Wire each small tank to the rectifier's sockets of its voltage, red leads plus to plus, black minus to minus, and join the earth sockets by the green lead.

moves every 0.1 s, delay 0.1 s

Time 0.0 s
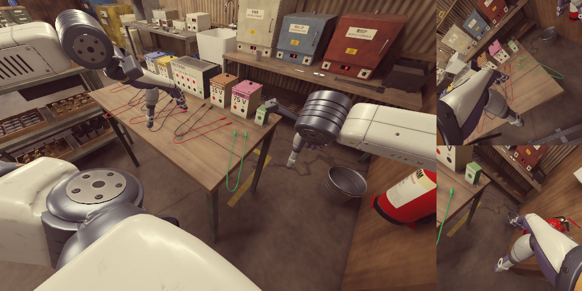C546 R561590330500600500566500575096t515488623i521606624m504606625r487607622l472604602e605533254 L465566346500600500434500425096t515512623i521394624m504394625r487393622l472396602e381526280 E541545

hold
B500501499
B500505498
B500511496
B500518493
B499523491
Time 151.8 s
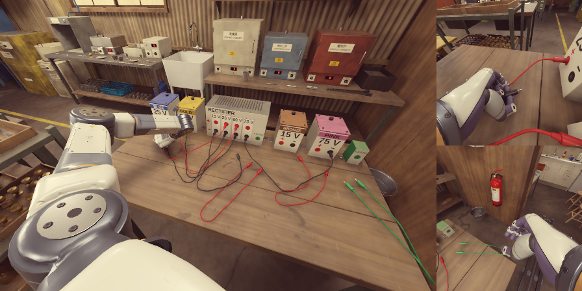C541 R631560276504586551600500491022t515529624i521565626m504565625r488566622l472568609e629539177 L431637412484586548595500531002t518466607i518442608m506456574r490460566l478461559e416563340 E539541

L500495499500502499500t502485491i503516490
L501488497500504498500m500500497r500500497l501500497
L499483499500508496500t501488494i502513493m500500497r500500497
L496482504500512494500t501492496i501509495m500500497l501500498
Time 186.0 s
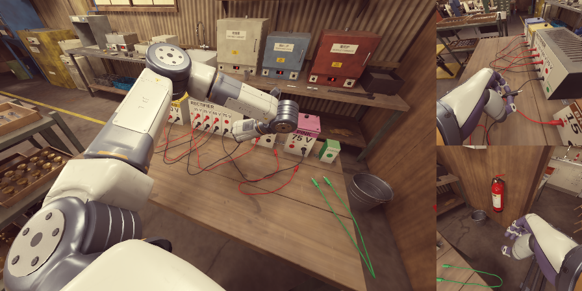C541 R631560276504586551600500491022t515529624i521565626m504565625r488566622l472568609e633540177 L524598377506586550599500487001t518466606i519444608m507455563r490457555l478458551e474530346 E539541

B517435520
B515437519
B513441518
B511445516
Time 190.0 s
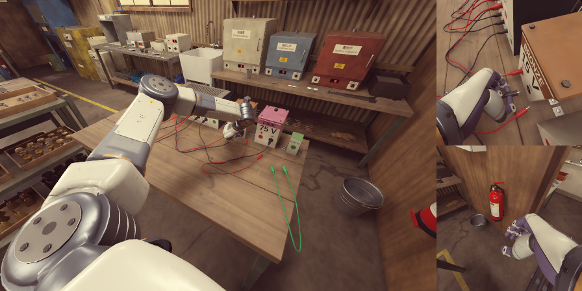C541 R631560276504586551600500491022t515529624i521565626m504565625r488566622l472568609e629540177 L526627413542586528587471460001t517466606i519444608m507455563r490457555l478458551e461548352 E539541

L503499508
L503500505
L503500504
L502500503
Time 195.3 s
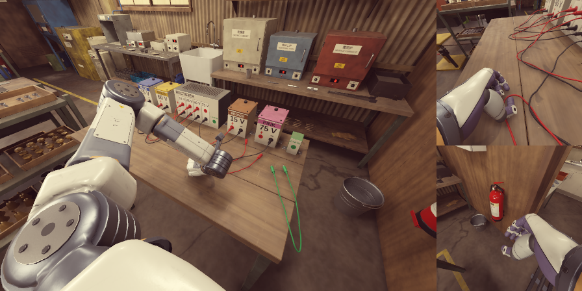C541 R631559276504586551600500491022t515529624i521565626m504565625r488566622l472568609e629539177 L482635367512586549598499478008t518470606i518436608m507457574r490460566l478461560e436550349 E539541

hold
hold
L500501500t500495500i500505500
hold
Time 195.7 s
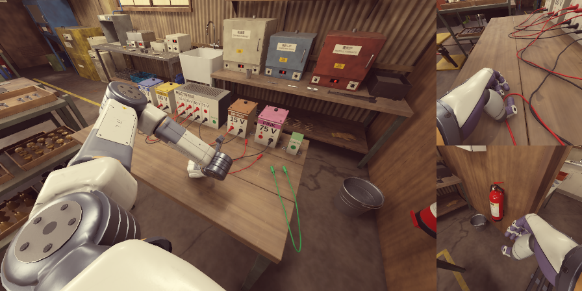C541 R631560276504586551600500491022t515529624i521565626m504565625r488566622l472568609e629540177 L482637368512586549598499478008t518469606i518437608m507457574r490460566l478461560e437551349 E539541

Li500505500
Li501505500
hold
Lt499498500i500505500
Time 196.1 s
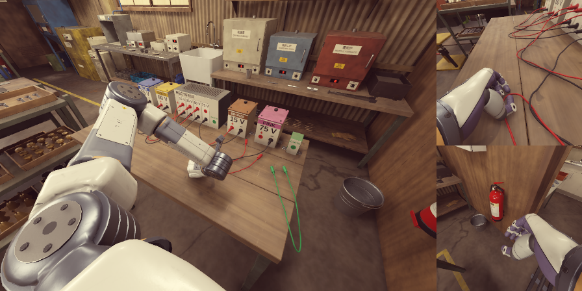C541 R631560276504586551600500491022t515529624i521565626m504565625r488566622l472568609e629540177 L482637368512586549598499478000t518465606i519444608m507457574r490460566l478461560e437551349 E539541

Li500504500
Lt499497500i500504500
Lt500497500i501504499
Lt500496500i501504499
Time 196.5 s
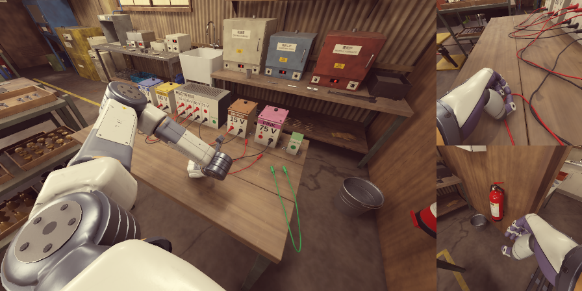C541 R631560276504586551600500491022t515529624i521565626m504565625r488566622l472568609e629540177 L482637368512586549598499478000t518462606i519448608m507457574r490460566l478461560e437551349 E539541

Lt500496500i501504499
Lt500498500i500502500
Lt500496498i500504498
Lt500493496i501507495m500500497r500500497l501500498
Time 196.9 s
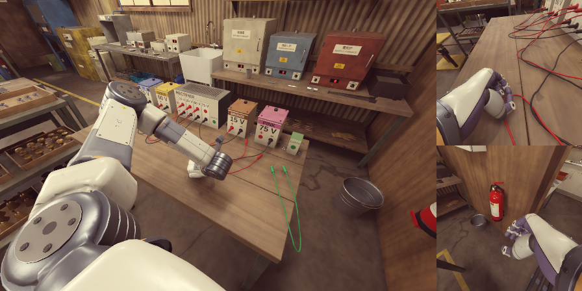C541 R631560276504586551600500491022t515529624i521565626m504565625r488566622l472568609e629540177 L482637368512586549598499478000t518462607i519449608m507457574r490460566l478461560e437551349 E539541

Lt501490494i502510493
Lm500500497r500500497l501499497
Lm500500497r500500497l501500497
Lm500500497l501500497
Lm500500497r500500497l500500498
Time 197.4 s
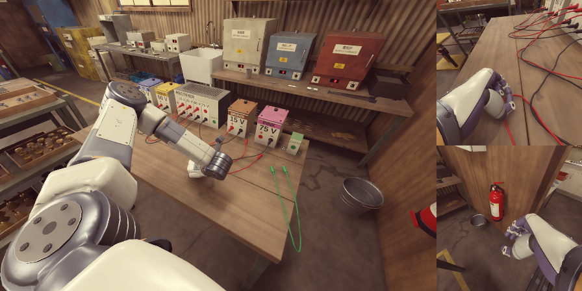C541 R631560276504586551600500491022t515529624i521565626m504565625r488566622l472568609e629540177 L482637367512586549598499478000t518462607i519449608m507457569r490460562l479461556e437551349 E539541

Lm500500497r500500497l500500498
L499501500m500500497l500500498
L494499498m500500497r500499498l500499498e491506497
L488498496r500499498e482507495
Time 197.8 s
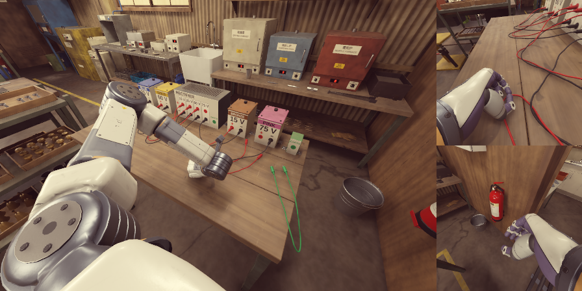C541 R631560276504586551600500491022t515529624i521565626m504565625r488566622l472568609e629540177 L482637367512586549598499478000t518462607i519449608m507456565r490460558l479460553e435552349 E539541

L481498493t501491495i502508495m500499498l500499499e475508492
L477498490t500494497i501506497r500499499l500499499e475503491
L475500488t500495497i501505497e473504490
L475499489r499498499e471505487
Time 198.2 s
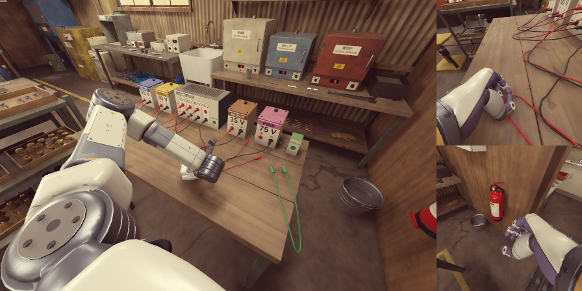C541 R631561276504586551600500491022t515529624i521565626m504565625r488566622l472568609e629540177 L474637364512586549597499478000t518462607i519449608m507455563r490459557l478459552e426555345 E539541

L474500489e468509483
L474500489e467508482
L477500490e472509482
L482500493m500500501
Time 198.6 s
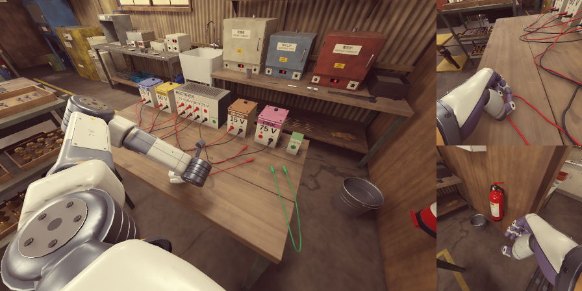C541 R631560276504586551600500491022t515529624i521565626m504565625r488566622l472568609e629540177 L464636359512586549598499478000t518462607i519449608m507455563r490457556l478459551e413557338 E539541

L489500496t500498498i500500498m500500502r500501502l500500502
Lt500505500i499492499m499501507r500502506l501501505
Lt500509500i499486500m499501509l501502507
Lt500510501i498487501
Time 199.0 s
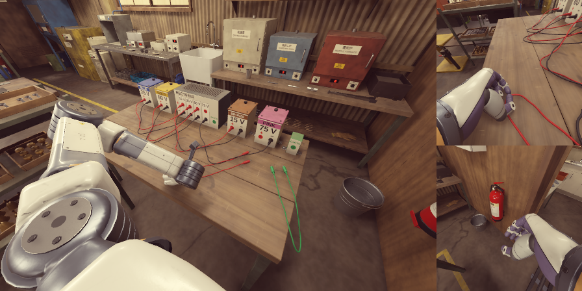C541 R631560276504586551600500491022t515529624i521565626m504565625r488566622l472568609e629540177 L461636358512586549598499478002t518466606i518442607m506457570r490459561l479460556e410558336 E539541

Lt500506500i499493500m500500505r500500502l500501504
Lr500500502l500500502
Lr500500502
Lr500500502
Lr500500502
